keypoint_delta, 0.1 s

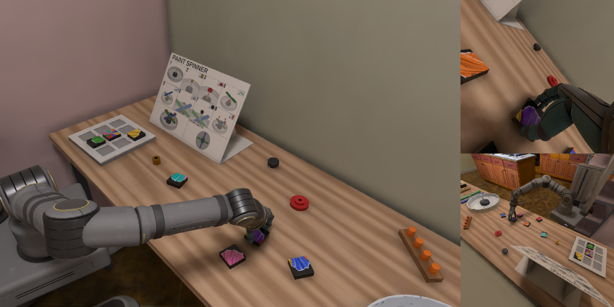R 86 689 582, 0 100 0, 61 0 79, 44, tips 13 11 105, 18 67 106, 3 68 105. Base. Camera 1556, 1 60 80, 100 -2 0

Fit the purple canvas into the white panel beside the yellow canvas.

R478475519507499515494499487t501516498i500490499m500494499
